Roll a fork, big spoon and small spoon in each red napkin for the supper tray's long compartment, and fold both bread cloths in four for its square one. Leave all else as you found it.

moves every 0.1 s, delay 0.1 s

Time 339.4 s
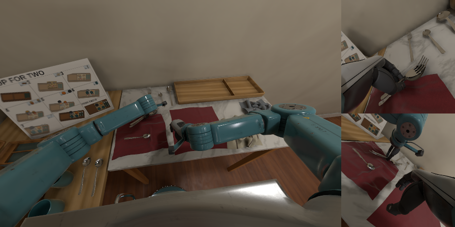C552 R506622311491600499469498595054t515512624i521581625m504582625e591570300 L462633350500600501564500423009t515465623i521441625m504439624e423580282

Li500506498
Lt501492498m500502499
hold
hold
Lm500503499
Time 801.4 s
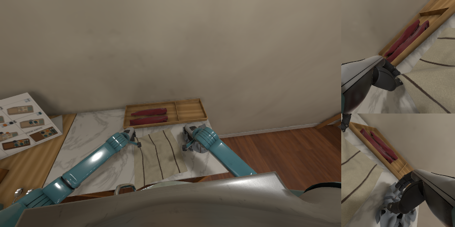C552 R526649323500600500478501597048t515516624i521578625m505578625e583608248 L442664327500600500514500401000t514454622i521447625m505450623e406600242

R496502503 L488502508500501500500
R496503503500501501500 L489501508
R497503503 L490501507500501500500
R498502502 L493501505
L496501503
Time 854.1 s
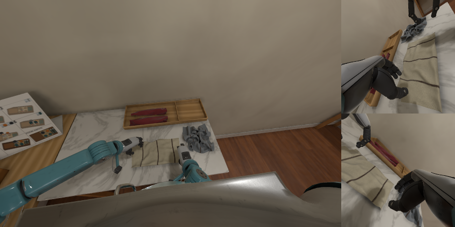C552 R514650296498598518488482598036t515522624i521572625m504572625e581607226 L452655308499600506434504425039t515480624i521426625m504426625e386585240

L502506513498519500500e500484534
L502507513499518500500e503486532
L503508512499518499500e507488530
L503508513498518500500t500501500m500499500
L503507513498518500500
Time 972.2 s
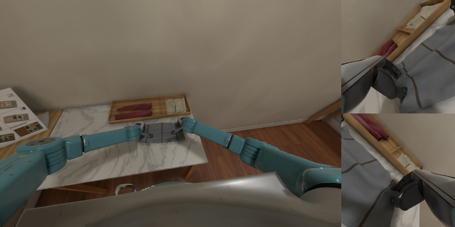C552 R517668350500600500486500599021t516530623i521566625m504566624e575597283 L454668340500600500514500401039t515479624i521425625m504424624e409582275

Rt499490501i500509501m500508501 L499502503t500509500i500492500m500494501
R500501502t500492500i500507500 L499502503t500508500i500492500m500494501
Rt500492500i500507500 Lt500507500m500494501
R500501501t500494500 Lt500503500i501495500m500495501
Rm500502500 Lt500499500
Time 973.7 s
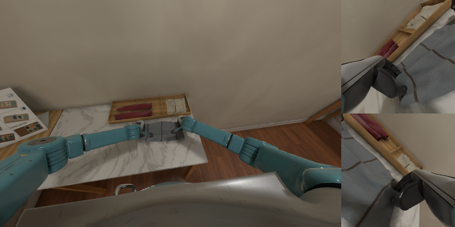C552 R517668351500600500486500599019t516533622i521565624m504569624e575597284 L454668342500600500514500401034t516475624i521427625m504427625e410582276

R500494501t499485502i500510501m500508501 L499495501m500502500
R500493500t500492501i500504501m500503500 L500492502t500501500
R500492500t500491500i500506500m500505500e505496503 L500492502t500506501i501497501m500496501
R500491501t500495500m500503500 L500492502m500495501
R500491501 L500491503t500510500i500492500m500490500
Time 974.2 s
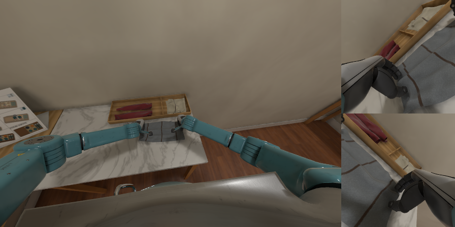C552 R517665351500600500486500599039t515520624i521574625m504574625e576596284 L454665342500600500514500401035t515477624i521427625m504429625e408581276

R499490502 L501489504t500502500i500499500m500498500
R500489502 L500489505t500504500i500497500m500496500
R500489502 L500490506t500501500i500499500m500499500
R500492502 L500492505
R500494502 L500494503
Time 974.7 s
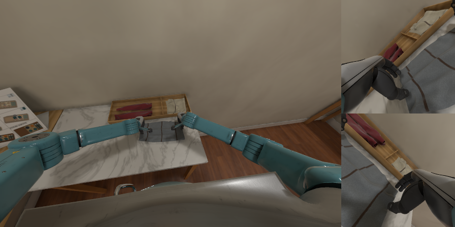C552 R517660352500600500486500599046t515516624i521577625m504577625e578595286 L454660344500600500514500401049t515485625i521421626m504421625e407579277

L500497501e500495503
Le500496503
hold
hold
R496502499t500502500 L500501500t500499500i500501500
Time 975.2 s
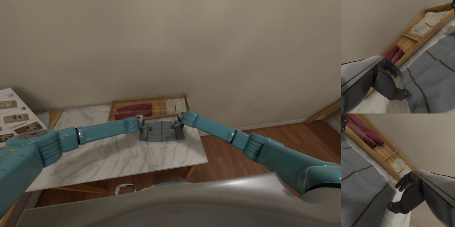C552 R517658353500600500486500599046t515516624i521577625m504577625e578594286 L454659345500600500514500401050t515485624i521421626m504420625e407577279

R492504497t500503500i500498500m500497500 L500504500t500493499i500504499m500502499
R488506496501500500500t500505500m500499500 L501507500501500500500t500498500i500502500m500502500
R486507496t501512498i500493499m500496499 L502507499t500495500i500503500m500502500
R484508495t500502500i500497500m500497500 L502507499t501486498i500510499m500506500
R484508495t500504500i500497500m500497500 L501508500501500500500t500496500i500505500m500504500
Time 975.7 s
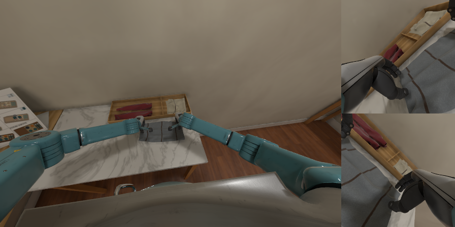C552 R512660351500600501486499599038t515522624i521574625m504575625e574596285 L455661345500600500514500401044t515482624i521423625m504422625e408578278

R485508496501500500500t501513497i500491499m500494499 L501508500i500503500m500505500
R486507496t500500501i500498500m500497500 L501508499t500500501i500501500m500501500
R491507497t500503500i500498500m500498500 L501508499t501491498i500506498m500503499
R495508498t499492502i500503501m500501501 L501507499t500501500i500501500m500500501
R499508499 L500507500i500498501m500502501
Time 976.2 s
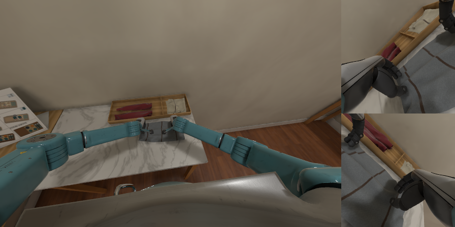C552 R505664349500600501486499599026t515528624i521568625m504569625e567598284 L455665345500600501514501401029t516473624i521431625m504428625e410581277

R500507500 L500507500
R500506500 L500506500m500501500
R500504500 L500504500
R500503500 L500503500
R500502500t500502500i500498500m500498500 L500503500t500498500i500502500m500501500
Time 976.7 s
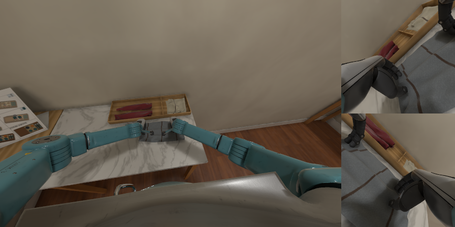C552 R505668349500600501486499599031t515524624i521570625m504570625e566598284 L455668345500600501514501401032t515477624i521429626m504430625e412582277

R500502501t501506499 L500503501t501494499i500505499m500502499
R500502502t501511498i500495499m500497499 Lt501487498i500509498m500505499
Rt501513497i500494498m500496498 Lt502482496i500512497m500506498
Rt501511498i500493499m500496499 Lt501483495i499511497m500506498
R500501501t501512497i500492498m500496499 L500502501t501487496i499509498m500506499
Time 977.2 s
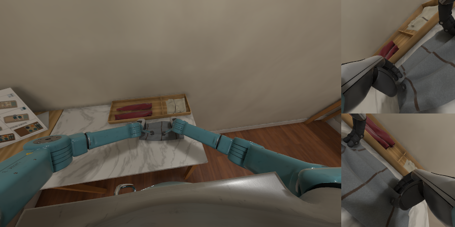C552 R504668349500600501486499599019t516533623i521565624m504567624e565598284 L455668345500600501514501401015t516466622i521438624m504434624e412583277

R500500501t501507498i500495499 L500501502t500498500i500502500m500503501
Rt500502500i500498500m500498500 Lt499503502i500500501
Rt499497501i500501501 Lt499504502i500499501
R499500502t499495502i500502501m500499501 L500501501t499505502i500497501m500498501
Rt499495502i500502501 L499501501t499508502i500494501m500496501
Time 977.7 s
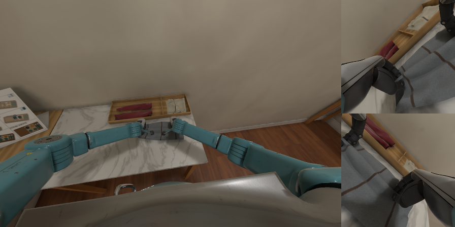C552 R505669350500600501486499599005t516541621i521559624m504563624e565598284 L455669346500600501514501401004t516460622i521443623m504440623e413583277

Rt500496502i500502501m500500501 Lt499510502i501492502m500495502
R500500501t500497501i500502501 Lt500507502i501495502m500498502
R500501502501500501500t500497501 L500502501t500506502m500499502
R500501502t500496501 Li500498501
Rt500495501i500501500 L499503501500500500500t500504501
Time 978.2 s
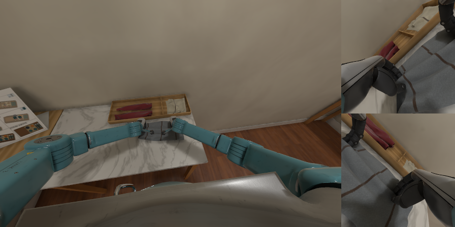C552 R504668351500600502486498599011t515536623i521561625m504562625e565598285 L455668346500600502514502401016t515469624i521437625m504437625e413582278

Rt500497501i500500501m500499501 L499503500t500501500i500499500m500500501
R500501501t500503500i500498500m500499500 L499503500t501494499i500504499m500502499
R500501502t501509498i500494499m500497499 L499503501t501488497i500508498m500503498
Rt501514496i500492497m500496498 Lt502483495i499511497m500505498
Rt501508498i500495498m500497499 Lt501488496
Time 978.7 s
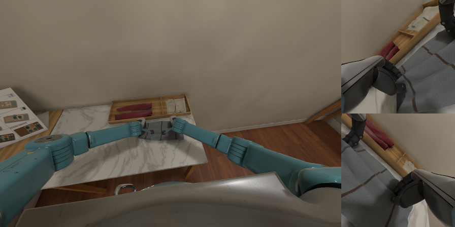C552 R504668351499600502486498599009t516537624i521560625m504561625e565598285 L455668347500600502514502401011t515465623i521440625m504439624e413582278

Rt500501500i500499500m500499500 Lt501495499i500503499m500502500
Rt499498501i500501501 Lt500499500i500501500
Rt499497501m500501501 Lt500501501i500500501m500499501
Rt499497501 Lt500502501i500499501
Rt500497501 Lt500503501
Ri500501500 Lm500500501
Lt500502501
R500501500 L500502500501500500500
R500501500502500500500t500497501 L500502500502500501500t500499500
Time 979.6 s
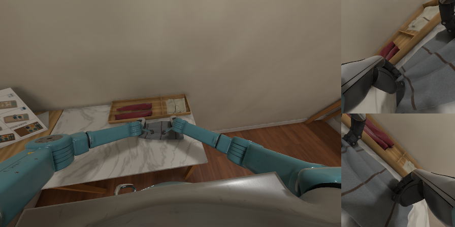C552 R504668351499600502486498599004t515539623i521558625m504559625e564598285 L455668347500600502514502401003t516461623i521444624m504443624e413583278

R500501500504500500500t500495501i500502501 L500502500503500501500t500499500
R500501501t500494501m500501501 L499503501t500501500
R500502502500500500500t500494501i500503501m500502501e500498503 L499503502t500504501i500498501m500498501
Rt499492501i500503500m500503500 L499503503t500508502i500495501m500495501
R500502502499500500500i500502500m500501500 Li500496501m500496501
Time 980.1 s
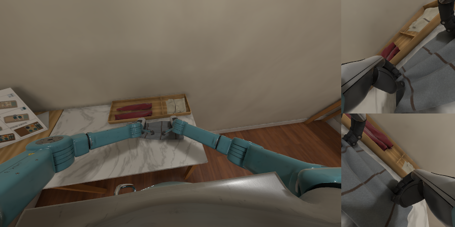C552 R504668352499600506486494599009t515536624i521560626m504560626e565598285 L455668348499600505514505401004t515461623i521443625m504443625e414583277

R500502502t500490501i500503500m500503500 L498503502499500500500t500510501i500493500m500493500
R500502502499500500500i500502500m500502500 L498503502t500508501i500498500m500497500
R500502502t500490501i500503500m500504500 L499503502499500500500t500512501i500496500m500494500
R500503502m500502500 L499503501i500499500m500498500
R500503502t500491500i500504500m500503500 L499503501t500513501i500496500m500496500
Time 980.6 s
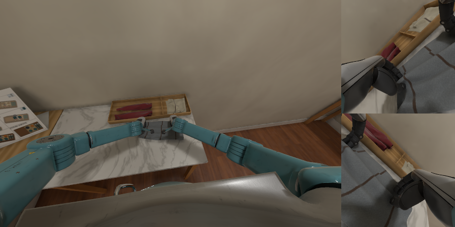C552 R504668353499600504486496599020t515529624i521564625m504564625e564597286 L455668349499600504514504401017t515468624i521436625m504436625e414583278

R500503501499500499500i500502500 L499504501i500498500m500499500
R500503501t500491500i500504500m500504500 L500504502499500500500t500513500i500495500m500497500
R500502502t500492500 L500504501i500497500
R500502502t500493500i500504500m500504500 L500504501t500512500i500496500m500496500
Rt500493500i500504500m500504500 L499503501t500510501i500496500m500496500
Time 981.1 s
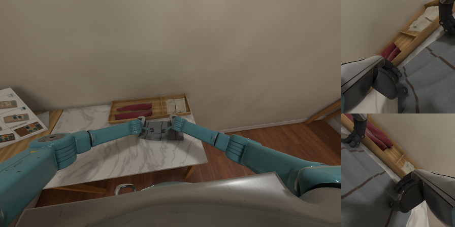C552 R504668354500600503486497599033t515521624i521569625m504569626e563597286 L455668350500600503514503401033t515479624i521431625m504431625e415582279

R500502501 L499503501i500495500m500495500
R500502502499500500500t500495501i500503500m500503500 L499503501t500507501i500495500m500495500
R500502502m500502500 L499504501
R500502502 L499504501500500500500t501503500
Rt501499501i500501500 Lt501497500i500503500m500501500
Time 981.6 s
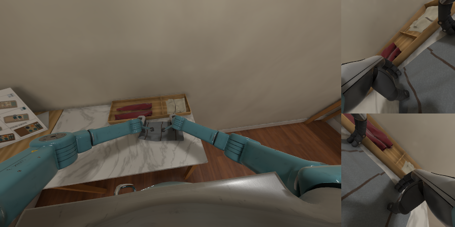C552 R504668355500600502486498599044t515515624i521573626m504574626e562596287 L454668351500600503514503401047t515487624i521425625m504425625e416582279

Ri500499500m500499500 Lt501488499i500507499m500504499
Rt501507499i500496499m500498499 Lt501479498i500512498m500507499
Rt501512498i500493499m500496499 Lt502476496i500513497m500507498
Rt501514498i500492499m500496499 L499503501t501485497i500508498m500505499
Rt500508499i500495499 Lt500496500i500503500m500504500
